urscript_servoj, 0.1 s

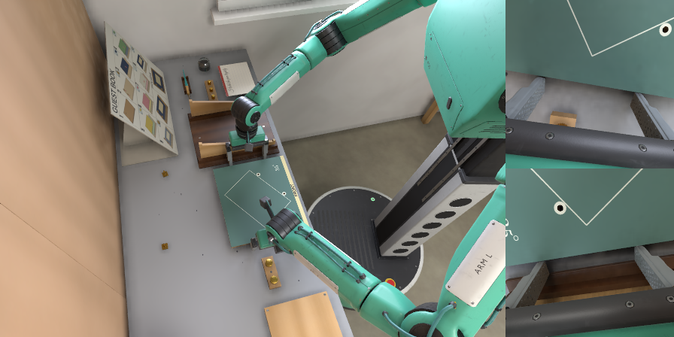R joints 37 18 -62 72 50 -75 -62, 564 -77 22, -5 17 -99, 97 26 0, 110. L joints 31 43 -68 93 52 -63 -28, 487 222 23, 4 -17 -98, -97 -26 0, 110. Torso joints 854. Base. Camera 588 581 1019, -4 -53 -85, -100 0 4
servoj([0.6392, 0.3222, -1.0804, 1.2591, 0.8705, -1.3049, -1.0757]) # right
rq_move(0) # right
servoj([0.5487, 0.7514, -1.1921, 1.6297, 0.9141, -1.0948, -0.4840]) # left
rq_move(0) # left
set_torso([0.854])
set_base([0.000, 0.000, 0.0000])

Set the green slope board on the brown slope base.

servoj([0.6360, 0.3187, -1.0819, 1.2471, 0.8667, -1.2944, -1.0803]) # right
servoj([0.5439, 0.7452, -1.1944, 1.6164, 0.9092, -1.0841, -0.4876]) # left
set_base([0.000, 0.000, 0.0004])
